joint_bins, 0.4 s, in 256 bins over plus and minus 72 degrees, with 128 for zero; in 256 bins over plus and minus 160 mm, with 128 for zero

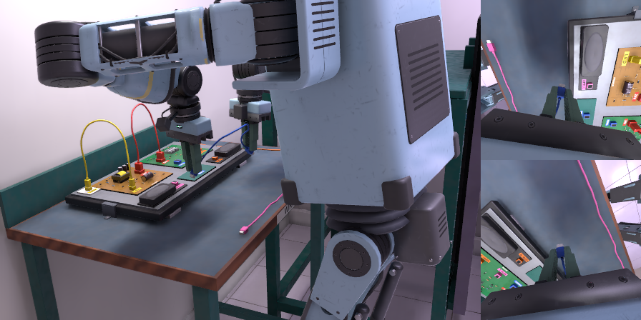R joints 99 31 -113 124 75 -68 16, 315 -94 917, 0 6 -100, -99 16 1, 15. L joints 97 36 -109 124 76 -70 -6, 326 117 921, -1 -7 -100, 99 -11 0, 15. Torso joints 505. Base. Camera -428 916 1307, 58 -75 -32, -80 -60 -4

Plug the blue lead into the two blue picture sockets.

120 135 145 97 160 155 60 0 114 142 142 122 131 169 123 0 128 128 128 128
